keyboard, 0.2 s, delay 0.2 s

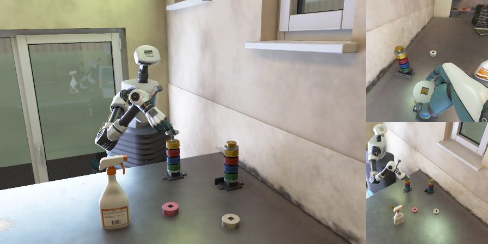R -64 429 1380, 55 81 19, 32 0 -95, 39, tips 15 9 124, 15 82 125, 6 45 63, -10 42 56, -22 42 51. Base. Camera 665, -1 27 96, 100 3 0

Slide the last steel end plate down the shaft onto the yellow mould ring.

> d1 f7 x15
